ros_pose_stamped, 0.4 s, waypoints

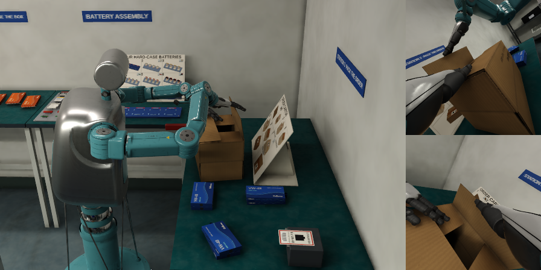R 600 58 237, 8 18 -98, 95 29 13, 30, tips 56 104 74, 27 145 95, 4 154 102. L 550 207 139, 14 -41 -90, -52 75 -42, 28, tips 55 -104 74, 27 -143 98, 4 -152 104. Base. Camera 221 -1725 1066, 14 88 -45, 99 -16 -1
right_pose: {position: {x: 0.6004, y: 0.0581, z: 0.2373}, orientation: {x: -0.587, y: -0.804, z: -0.099, w: 0.020}}
right_gripper: {position: 0.0303}
right_thumb: {thumb_x: 0.0557, thumb_y: 0.1040, thumb_z: 0.0743}
right_index: {index_x: 0.0267, index_y: 0.1450, index_z: 0.0949}
right_middle: {middle_x: 0.0043, middle_y: 0.1537, middle_z: 0.1018}
left_pose: {position: {x: 0.5499, y: 0.2068, z: 0.1389}, orientation: {x: -0.279, y: 0.934, z: -0.221, w: 0.007}}
left_gripper: {position: 0.0284}
left_thumb: {thumb_x: 0.0550, thumb_y: -0.1039, thumb_z: 0.0744}
left_index: {index_x: 0.0265, index_y: -0.1426, index_z: 0.0978}
left_middle: {middle_x: 0.0044, middle_y: -0.1521, middle_z: 0.1039}
base: {forward: 0.0000, left: 0.0000, turn_left: 0.000}

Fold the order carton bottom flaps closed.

right_pose: {position: {x: 0.5613, y: 0.0615, z: 0.2127}, orientation: {x: -0.585, y: -0.803, z: -0.111, w: -0.008}}
right_gripper: {position: 0.0279}
right_thumb: {thumb_x: 0.0555, thumb_y: 0.1043, thumb_z: 0.0745}
right_index: {index_x: 0.0260, index_y: 0.1426, index_z: 0.0978}
right_middle: {middle_x: 0.0041, middle_y: 0.1528, middle_z: 0.1024}
left_pose: {position: {x: 0.5501, y: 0.2174, z: 0.1374}, orientation: {x: -0.278, y: 0.937, z: -0.212, w: 0.003}}
left_gripper: {position: 0.0281}
left_thumb: {thumb_x: 0.0503, thumb_y: -0.1057, thumb_z: 0.0752}
left_index: {index_x: 0.0267, index_y: -0.1417, index_z: 0.0988}
left_middle: {middle_x: 0.0042, middle_y: -0.1529, middle_z: 0.0985}
base: {forward: 0.0001, left: -0.0002, turn_left: 0.000}
